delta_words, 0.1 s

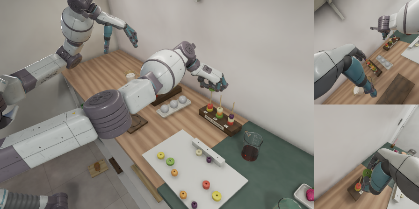R 209 576 844, 15 96 24, 85 0 -53, 15, tips 25 33 133, 26 81 135, 9 56 78. L -214 358 955, 0 100 0, -95 0 -32, 119, tips 21 14 152, 30 -130 154, 6 -130 154. Base. Camera 756, -7 60 80, 99 11 0

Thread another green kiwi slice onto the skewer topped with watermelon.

R right 1 down 1 tipaway 0 close 15t500505498i500495498m500500501 L right 0 B500500500
